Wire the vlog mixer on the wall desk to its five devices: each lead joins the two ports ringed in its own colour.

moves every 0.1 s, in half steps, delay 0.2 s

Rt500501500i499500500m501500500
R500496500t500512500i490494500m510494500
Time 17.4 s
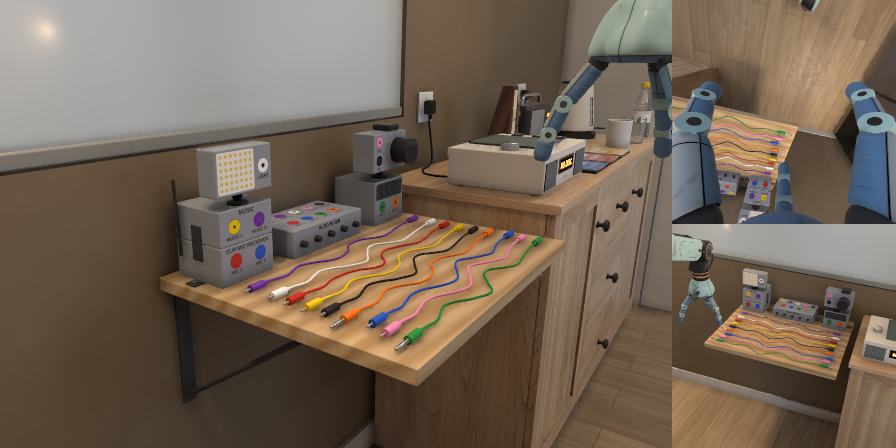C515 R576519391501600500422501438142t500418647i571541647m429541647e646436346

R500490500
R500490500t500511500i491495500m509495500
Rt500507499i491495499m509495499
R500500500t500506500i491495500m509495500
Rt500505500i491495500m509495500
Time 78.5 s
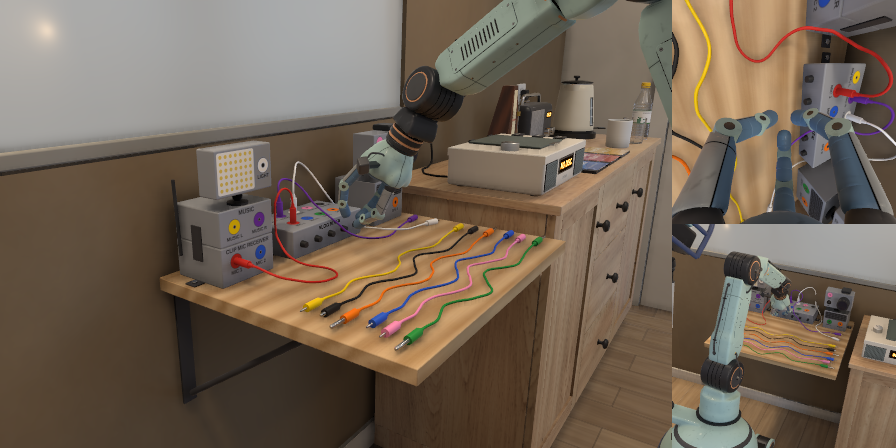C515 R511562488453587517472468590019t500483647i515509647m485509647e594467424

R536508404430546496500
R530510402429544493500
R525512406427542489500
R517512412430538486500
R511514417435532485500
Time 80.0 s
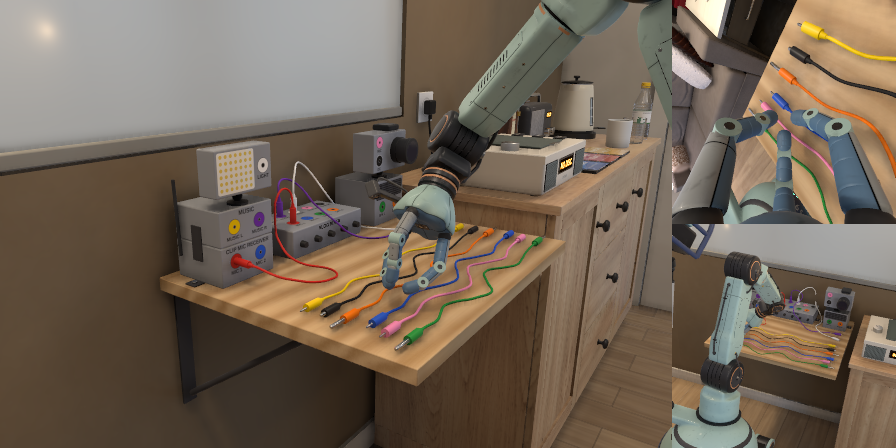C515 R523571435459572444543569558019t500483647i515509647m485509647e593467425

R485516483503500502500
R483520477503500502500
R483524477504500501500
R485526481501498498500
R490526487497498498500
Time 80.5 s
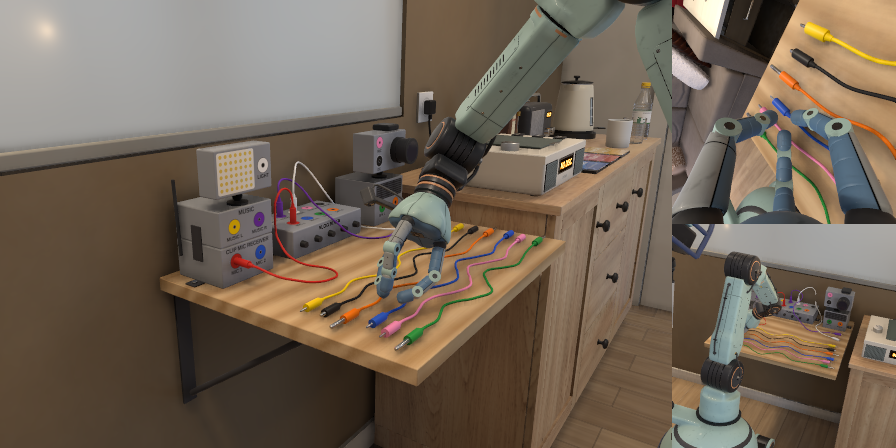C515 R520574432458572445542569559019t500483647i515509647m485509647e592468425

R495522496497498498500
R498516499497500498500
R500512500
hold
Ri500505502
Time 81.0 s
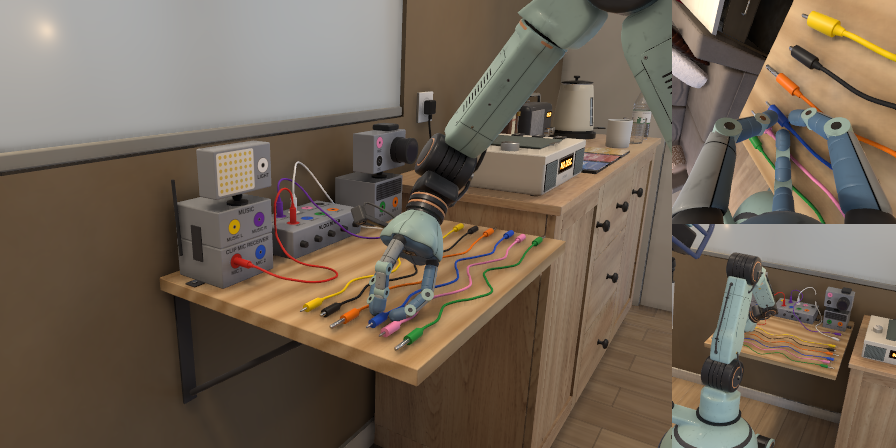C515 R518579429460572444542569559017t500483647i515507646m485507646e587470428

Rm499506502
Ri492499500m509499499
Ri487496493m513496493
hold
Ri493500496m507499496
Rt500499499i493501497m506501497
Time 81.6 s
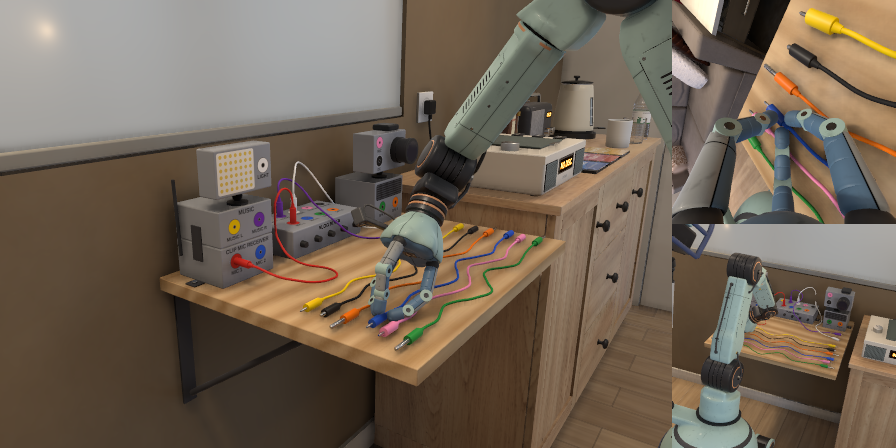C515 R518580429460572444543569558008t500483647i509502645m490503644e587471428

R498500499
Rt500499498i492500496
hold
hold
hold
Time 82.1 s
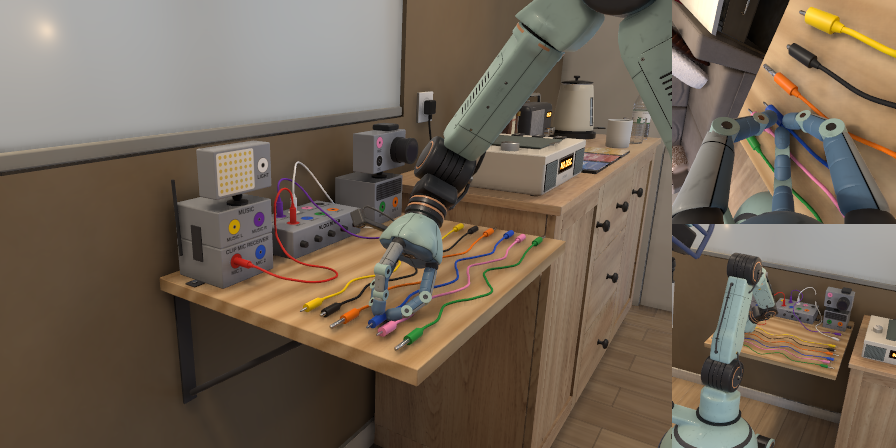C515 R518581429460572443543569558008t500482646i509502643m491503643e587471428

hold
R502492501
R502480501
R503470502
R504464505
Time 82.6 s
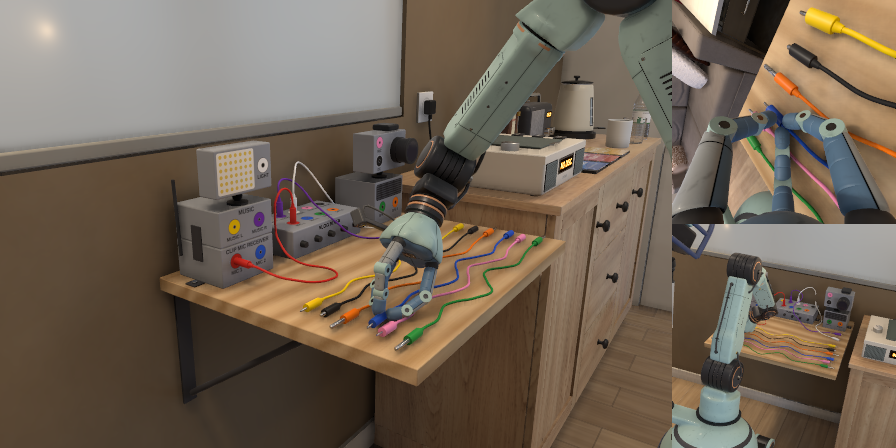C515 R518580429460572444543569558008t500482645i508502643m491503643e587470428

R504460505
R502464504
R500478503
R500492500
R500498500
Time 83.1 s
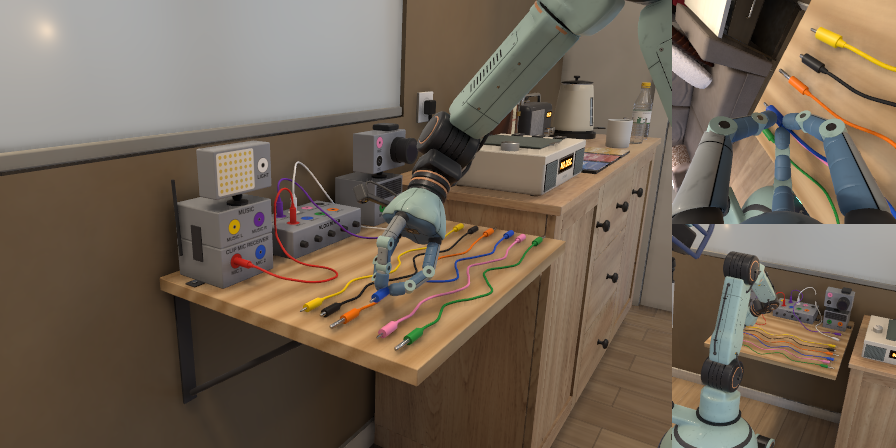C515 R519570430460572444543569558008t500482645i508502643m491503643e592467424

hold
R500498500
R500480503505506504500
R499462507509518507500
R491464515511532506500
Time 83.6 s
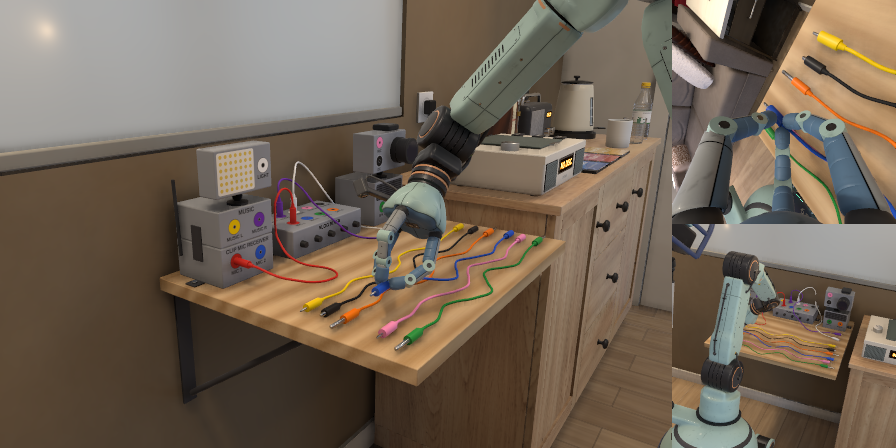C515 R519569430460573444543569558008t500482645i508502643m491503643e593467423

R478478526510542503500
R469490534509550502500
R465496536504556501500
R462498536502558501500
R459500539502558501500
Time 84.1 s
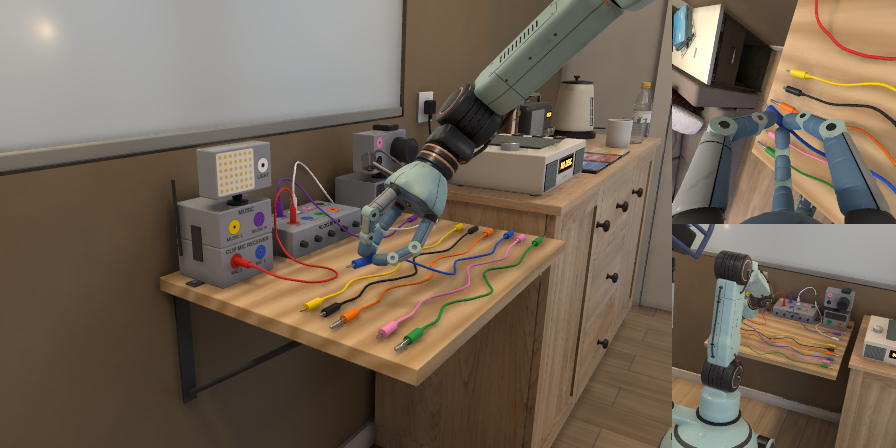C515 R514562437443575466558566548008t500482645i508502643m491503643e603462415

R459504539499556502500
R459506539498558503500
R459508539496558505500
R458508538496558505500
R456512537496556505500
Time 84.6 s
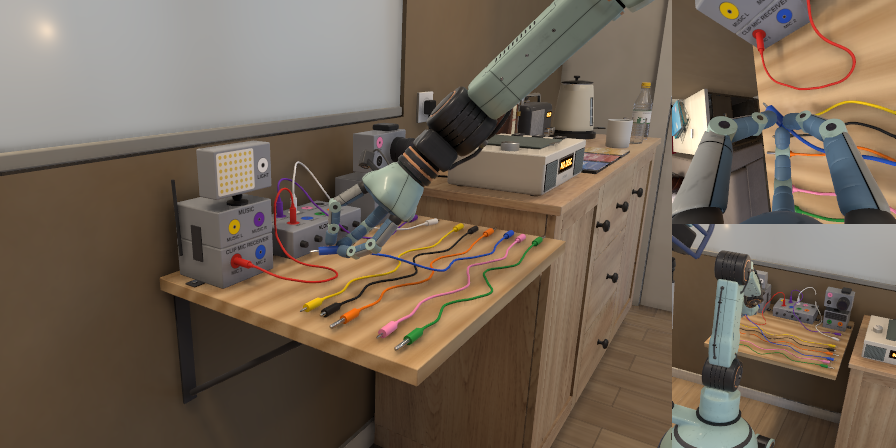C515 R501563449432574504574567507008t500482645i508502643m491503643e603462414

R453514535495556506500
R455516529495552506500
R459520524496546505500
R461524518498536503500
R461526515499526502500
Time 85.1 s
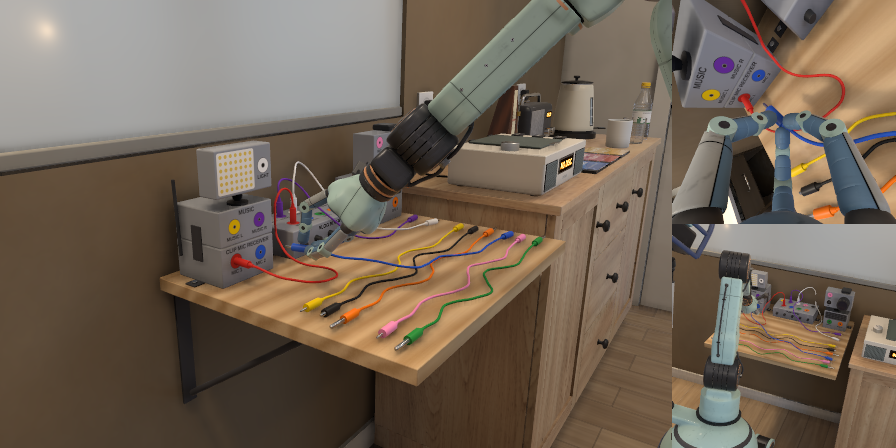C515 R491566459438571532565570470008t500482645i508502643m491503643e592466418

R467518513500514503500
R479510511502506501500
R488504509
R492502504
hold
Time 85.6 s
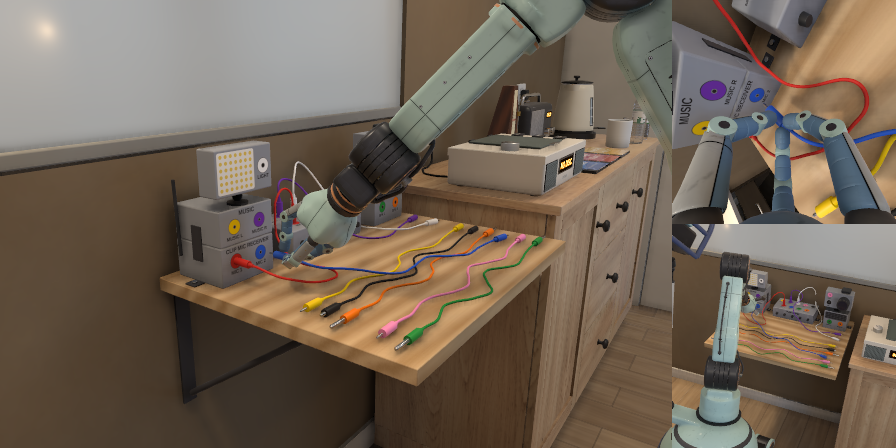C515 R481572464444571544556571457008t500482645i508502643m491503643e581471421

R500500500
hold
hold
R494498505494504505500
R490496510488508509500
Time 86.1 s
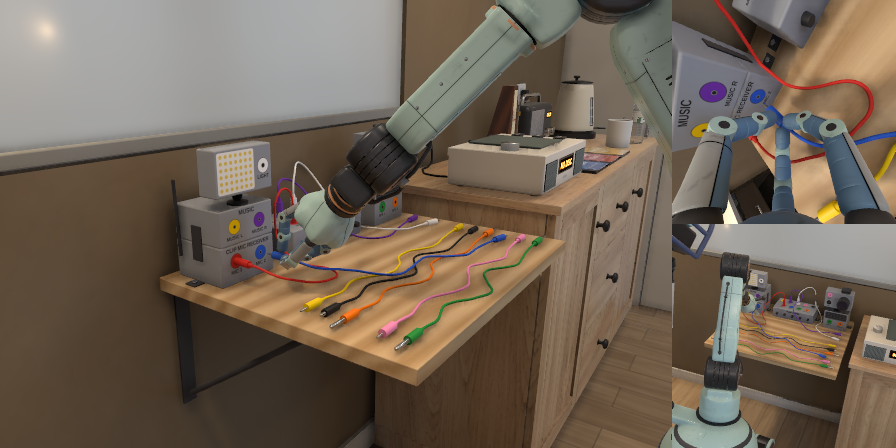C515 R481572464444571544556571457008t500482645i508502643m491503643e580472421

R490500510489506507500
R489502507
R489504504499500502500
R490504503499498502500
R491500505495498504500
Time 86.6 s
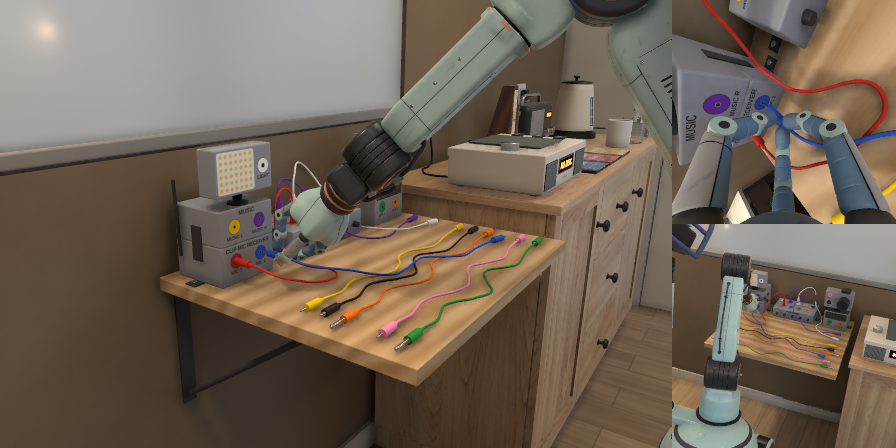C515 R478572466443571541551570450008t500482645i508502643m491503643e579473422

R491496508494500505500
R493498509494500505500
R493500509495500504500
R492500507498500503500
Rt500501502
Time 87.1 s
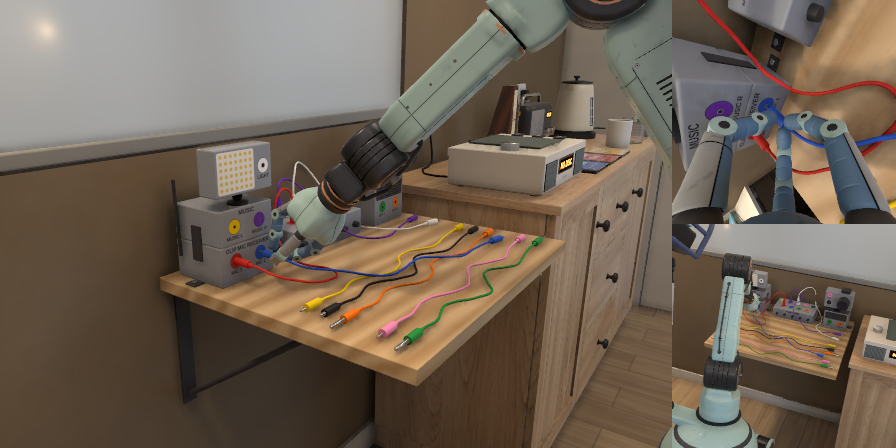C515 R476572468440571537549569447009t500482645i508504644m491506643e578474423

hold
hold
R494498505
R489498507
R488498509
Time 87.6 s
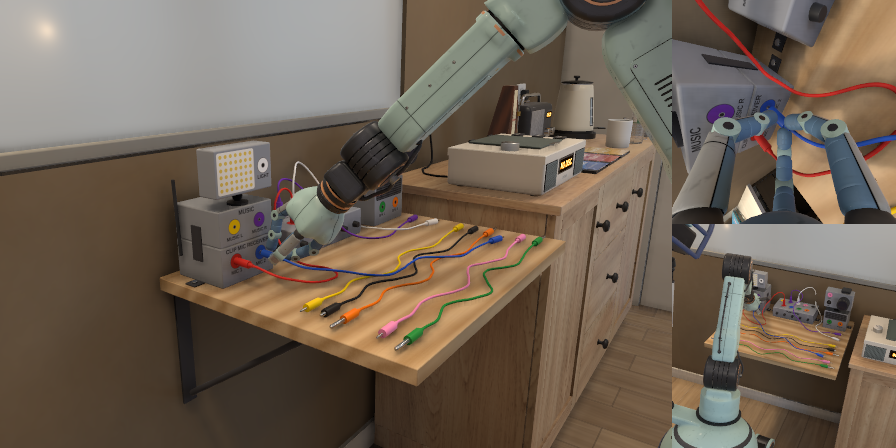C515 R476572468439570537548569446009t500483647i508505644m491506643e578474424

R487498510
R486498512
R485500513
R482502514
R481500515i494494497
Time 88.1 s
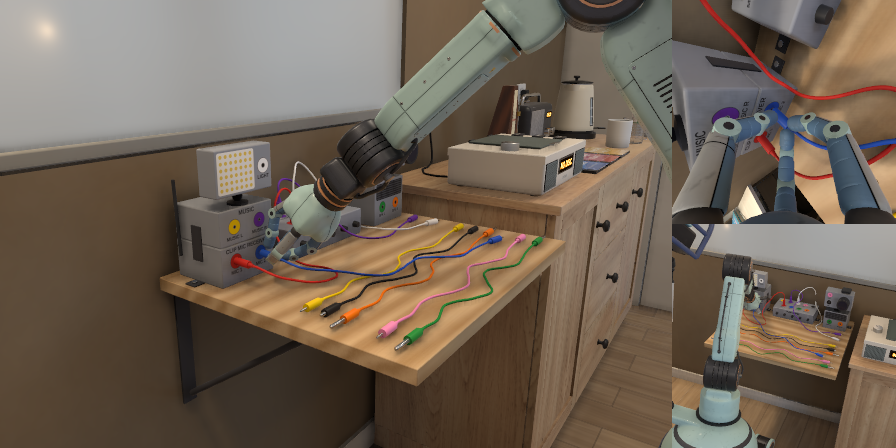C515 R474571469439571537548569446013t500483647i508509644m491510644e577475424

R481502515m505494498
R482502514
hold
hold
R483498515i496495498
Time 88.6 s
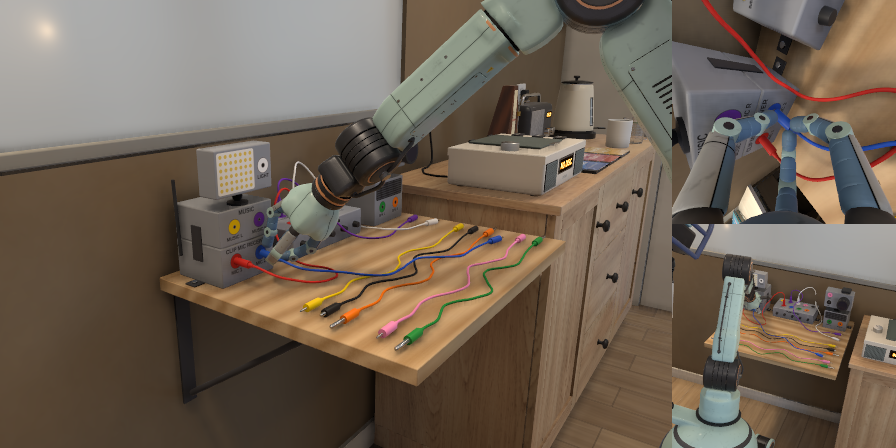C515 R474571469440571537549569446015t500483647i509512644m491513643e576475424

R483496515
R483498515
hold
R485502513
hold
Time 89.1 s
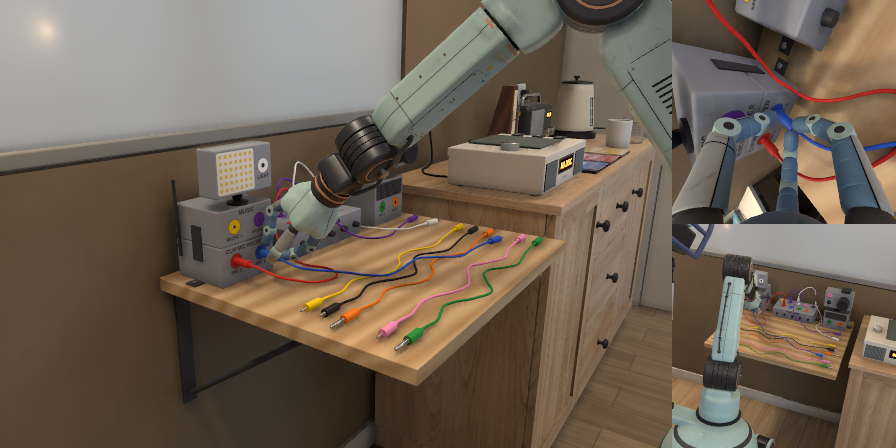C515 R474570470440571536549569446018t500483647i510514644m492515644e576475424

R483502512
hold
hold
R485500513
hold
hold
R485502513
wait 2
R483498515
R482496517
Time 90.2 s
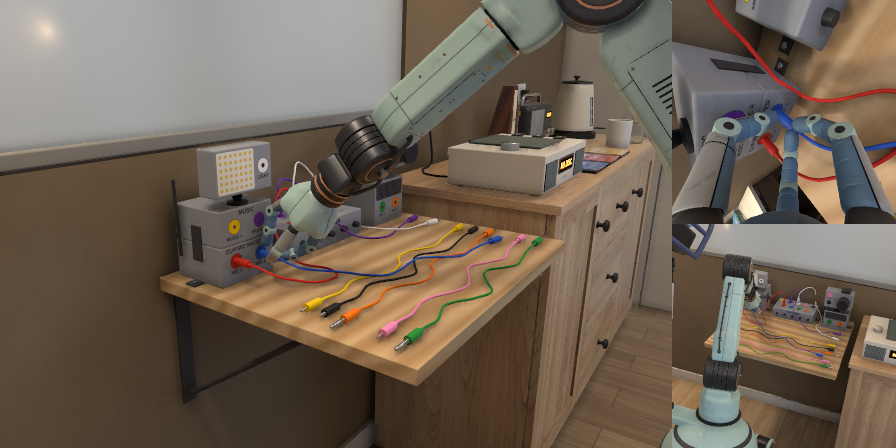C515 R473570470440571536549569446018t500483647i510515644m492515643e576475424

hold
R488502516
hold
R487506513
R486506512
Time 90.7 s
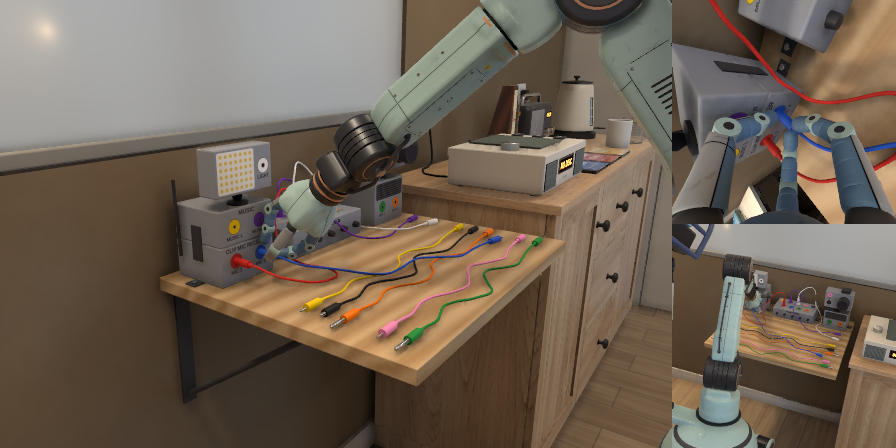C515 R473570470440571536548569446018t500483647i510514644m492514644e576475424

R484506511
R484504511
R484502511
R484500511
hold
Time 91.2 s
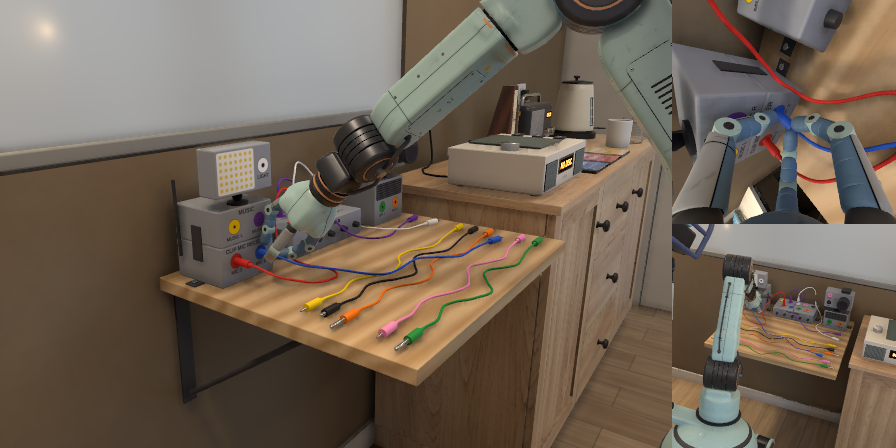C515 R473570470440571537548569446017t500483647i510513644m492514643e576475424

hold
R487502513
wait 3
R492502507500500500500t500504499i504495502m494494502
R502500501t500507497i500493500m498491500
R513490493i500493499
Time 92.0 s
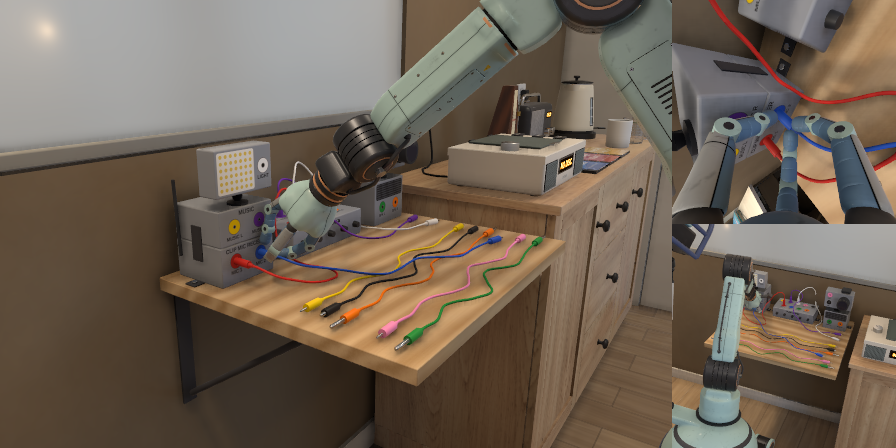C515 R473570470440571537548569446017t500483647i510513644m492514643e576475424

R532480484503498500500t500497501i503498502m496498503
R557476486509488495500m496501503
R570476494519474489500t500495502
R568484504531460483500
R559492512540448478500
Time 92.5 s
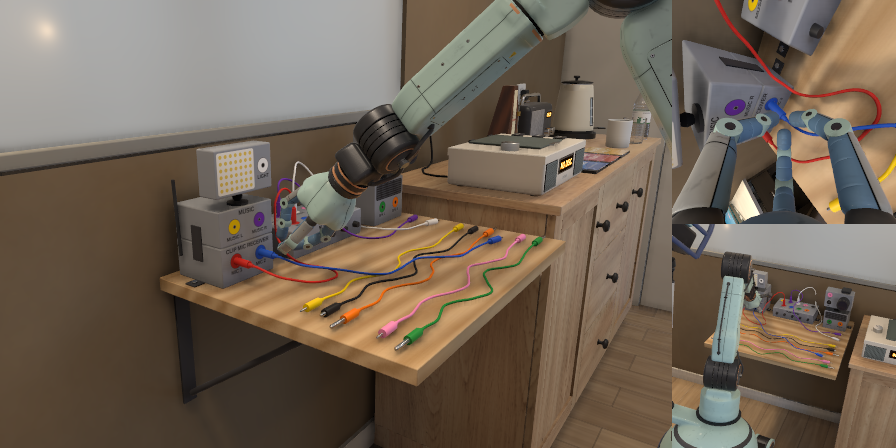C515 R482566468439571536554570453016t500484647i514508646m486508647e583470422

R552498518545442474500
R547498518545440474500
R545498517544440473500
R548498517544440473500
R547498518544440473500
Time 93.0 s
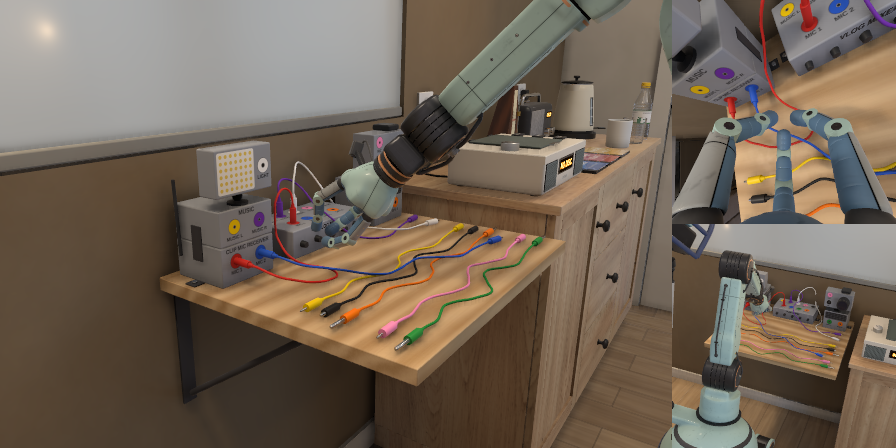C515 R497563471437571531577562516017t500483647i515508647m485508647e595465419

R544500519542442472500
R547500518542440469500
R547498518542440469500
R544500519539442469500
R544500519537442468500
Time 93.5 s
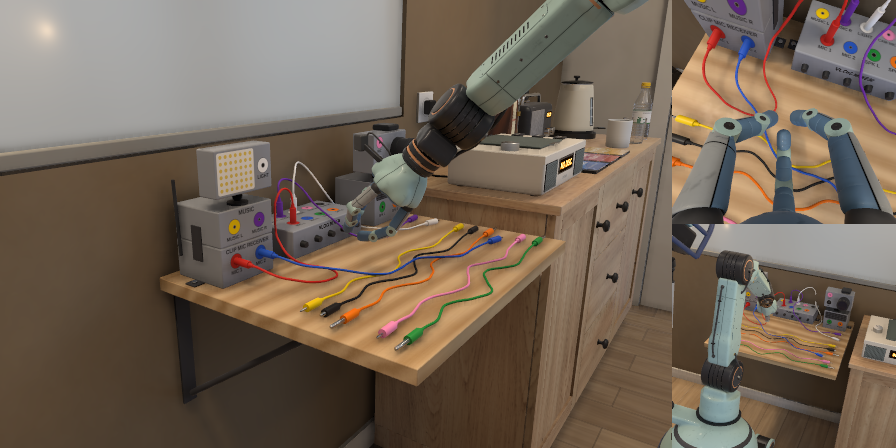C515 R510563476440576526561522576017t500483647i515508647m485508647e601463416

R544500519537440465500
R544498519535438464500
R541500516533440464500
R541502516534440463500
R542500517531438460500
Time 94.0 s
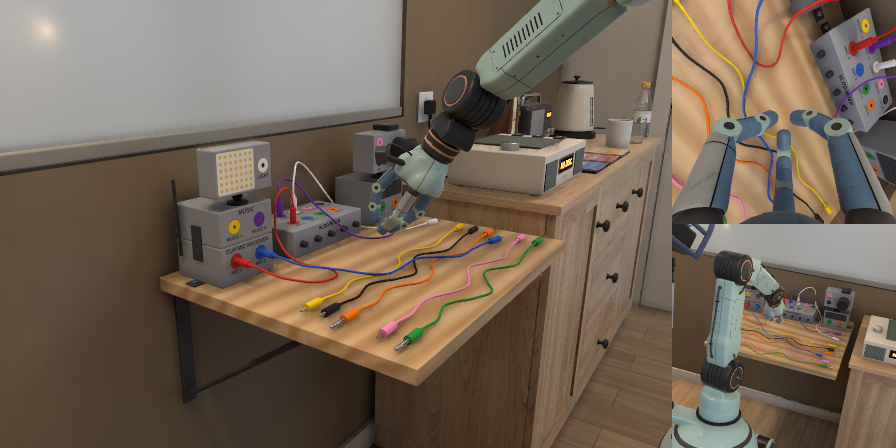C515 R523563480452585522508479597017t500483647i515508647m485508647e603462415

R541500516528440461500
R539502515526440460500
R538502517523440457500
R538504517521438456500
R539504515520438455500
